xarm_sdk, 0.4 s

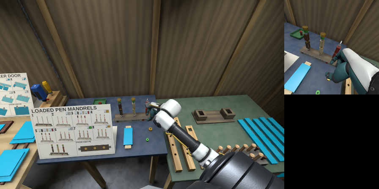R 448 -348 952, 19 32 -93, 87 -49 1, 17, tips 16 24 125, 15 69 126, 7 43 74, -10 40 66, -21 39 60. Base. Head -33 41. Camera 61 -52 1557, 63 -41 -66, -55 -84 0
arm.set_servo_cartesian([447.6, -348.2, 952.2, 179.6, -22.0, 60.9])
arm.set_gripper_position(153)
arm.move_thumb(15.6, 24.0, 124.6)
arm.move_index(15.3, 69.1, 125.5)
arm.move_middle(6.5, 43.5, 74.0)
arm.move_ring(-9.8, 40.1, 65.8)
arm.move_little(-21.5, 39.3, 59.6)
base.move(0.0, 0.0, 0.0)
head.move(-33.3, 41.4)

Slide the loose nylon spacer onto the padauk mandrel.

arm.set_servo_cartesian([393.7, -312.9, 869.3, 179.8, -22.1, 60.9])
arm.set_gripper_position(154)
arm.move_thumb(15.5, 23.8, 124.6)
arm.move_index(15.2, 68.7, 125.5)
arm.move_middle(6.5, 43.6, 74.2)
arm.move_ring(-9.9, 40.1, 65.9)
arm.move_little(-21.3, 39.3, 59.7)
